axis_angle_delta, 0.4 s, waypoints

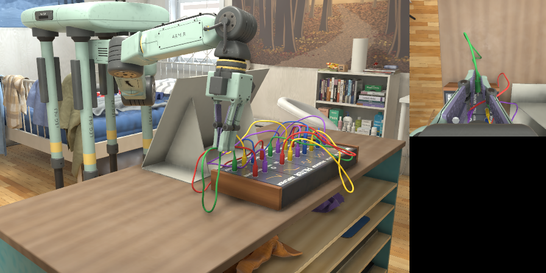R 820 -271 145, 0 -18 -98, -100 -1 0, 11. Base. Camera 1338 -927 368, -64 73 -24, 76 65 0

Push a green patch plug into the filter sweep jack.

position: 1.3 1.4 -5.4; rotation: 0.14 0.46 0.88 1.3; gripper: 1.0
base: 0.0 0.0 0.0
